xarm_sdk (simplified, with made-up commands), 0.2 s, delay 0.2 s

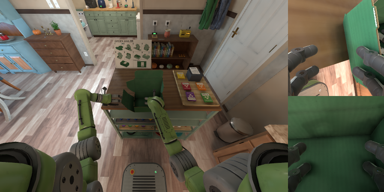R 599 -71 929, 68 -1 -73, -1 -100 0, 88, tips 18 -52 147, 18 52 146, -18 52 147, -18 -50 147. L 558 192 971, 34 -66 -67, -18 -74 64, 58, tips 18 38 147, 18 -36 146, -18 -35 147, -18 35 146. Base. Head 0 50. Camera 107 1 1574, 64 0 -77, 0 -100 0
right.set_servo_cartesian([599.2, -70.9, 929.3, -179.9, -42.8, -0.8])
right.set_gripper_position(592)
right.move_thumb(18.4, -52.1, 146.7)
right.move_index(18.4, 51.7, 146.5)
right.move_middle(-18.4, 52.2, 146.7)
right.move_ring(-18.4, -50.4, 146.8)
left.set_servo_cartesian([557.8, 192.0, 971.0, 136.0, -21.9, 6.4])
left.set_gripper_position(389)
left.move_thumb(18.3, 38.0, 147.2)
left.move_index(18.4, -35.7, 146.4)
left.move_middle(-18.4, -35.5, 146.6)
left.move_ring(-18.4, 35.3, 146.3)
base.move(0.0, 0.0, 0.0)
head.move(0.1, 50.1)

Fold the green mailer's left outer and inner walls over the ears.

right.set_servo_cartesian([597.3, -72.2, 917.2, -180.4, -41.9, -0.4])
right.set_gripper_position(591)
right.move_thumb(18.4, -51.9, 146.8)
right.move_middle(-18.4, 49.8, 147.4)
right.move_ring(-18.4, -59.6, 146.2)
left.set_servo_cartesian([607.3, 183.5, 982.0, 129.7, -23.9, 26.0])
left.set_gripper_position(380)
left.move_thumb(18.3, 35.9, 146.1)
left.move_index(18.4, -35.6, 146.5)
left.move_middle(-18.4, -35.8, 146.6)
left.move_ring(-18.4, 35.8, 146.4)
base.move(0.0, 0.1, 0.0)
head.move(0.2, 50.1)
